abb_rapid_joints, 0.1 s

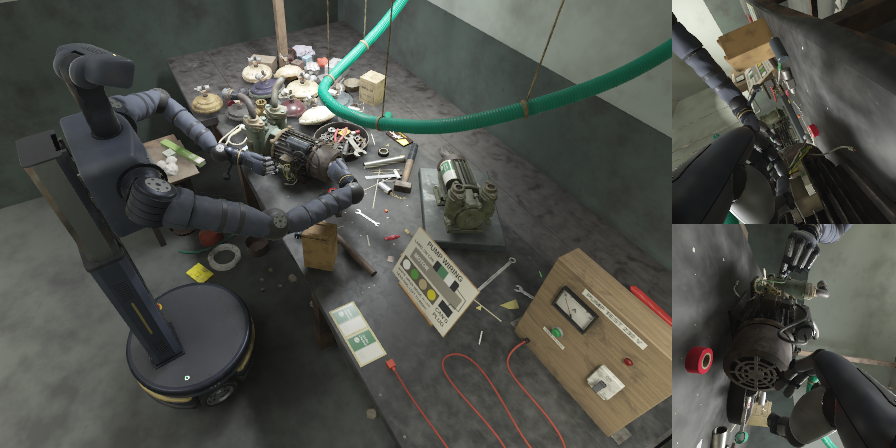R joints 57 19 -47 36 128 -61 -154, 738 -103 893, 74 50 -46, -43 87 24, 26, tips 15 26 125, 24 67 125, 6 67 126, -10 41 66, -21 39 59. L joints 58 49 -99 110 -45 -30 32, 560 94 866, 95 -2 -30, 2 100 0, 0, tips 16 -38 106, 19 -53 109, 7 -45 63, -10 -43 56, -22 -42 51. Torso joints 690. Base. Camera 34 -1117 1932, 37 57 -73, 83 -55 0
T_ROB_R: MoveAbsJ [57.0,19.1,-46.6,36.3,128.2,-60.8,-154.3], vmax, fine, tool0;
T_ROB_R: g_MoveTo 26.0;
T_ROB_R: Set_thumb [15.2,26.3,124.7];
T_ROB_R: Set_index [24.1,67.4,125.3];
T_ROB_R: Set_middle [6.4,67.3,125.6];
T_ROB_R: Set_ring [-10.3,40.7,65.9];
T_ROB_R: Set_little [-21.3,38.6,59.4];
T_ROB_L: MoveAbsJ [58.3,48.9,-99.4,109.9,-44.6,-29.9,31.9], vmax, fine, tool0;
T_ROB_L: g_MoveTo 0.0;
T_ROB_L: Set_thumb [16.2,-38.2,106.3];
T_ROB_L: Set_index [18.8,-52.7,108.9];
T_ROB_L: Set_middle [6.9,-45.3,62.7];
T_ROB_L: Set_ring [-9.8,-43.1,55.5];
T_ROB_L: Set_little [-22.2,-41.9,50.7];
Set_torso [690.4];
Set_base [0.0,0.0,0.0];

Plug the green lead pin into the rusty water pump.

T_ROB_R: g_MoveTo 26.1;
T_ROB_R: Set_thumb [15.4,26.6,124.7];
T_ROB_R: Set_index [24.0,66.8,125.2];
T_ROB_R: Set_middle [6.4,66.9,125.6];
T_ROB_R: Set_ring [-10.3,40.7,66.0];
T_ROB_R: Set_little [-21.0,38.6,59.4];
T_ROB_L: MoveAbsJ [54.2,48.2,-95.4,106.4,-55.3,-28.1,37.1], vmax, fine, tool0;
T_ROB_L: g_MoveTo 0.4;
T_ROB_L: Set_thumb [18.2,-45.7,102.8];
T_ROB_L: Set_index [20.8,-44.2,103.4];
T_ROB_L: Set_middle [6.9,-44.8,62.9];
T_ROB_L: Set_ring [-9.9,-43.3,55.6];
T_ROB_L: Set_little [-21.6,-42.0,51.4];
